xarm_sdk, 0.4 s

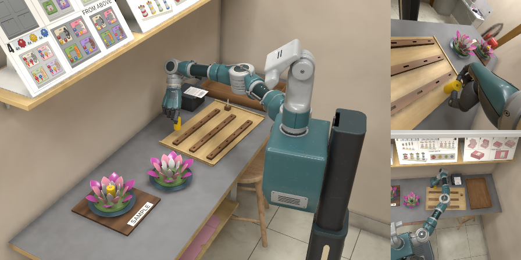R 558 -413 77, 0 0 -100, -21 98 0, 14, tips 17 26 107, 17 66 108, 6 45 63, -10 42 56, -22 42 51. Base. Camera -10 1113 1125, 25 -79 -56, -95 -30 0
arm.set_servo_cartesian([557.8, -413.5, 76.6, 179.9, -0.1, -167.6])
arm.set_gripper_position(123)
arm.move_thumb(17.0, 26.3, 106.6)
arm.move_index(17.3, 65.8, 108.1)
arm.move_middle(6.2, 44.6, 62.9)
arm.move_ring(-9.9, 41.9, 56.0)
arm.move_little(-21.7, 41.8, 50.7)
base.move(0.0, 0.0, 0.0)

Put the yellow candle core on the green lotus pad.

arm.set_servo_cartesian([556.3, -406.5, 88.5, 180.3, -0.1, -168.7])
arm.set_gripper_position(0)
arm.move_thumb(16.9, 30.6, 104.8)
arm.move_index(18.3, 58.3, 104.9)
arm.move_middle(6.2, 44.6, 62.8)
arm.move_ring(-10.4, 41.5, 56.6)
arm.move_little(-21.3, 41.8, 50.5)
base.move(-0.1, -0.1, 0.0)
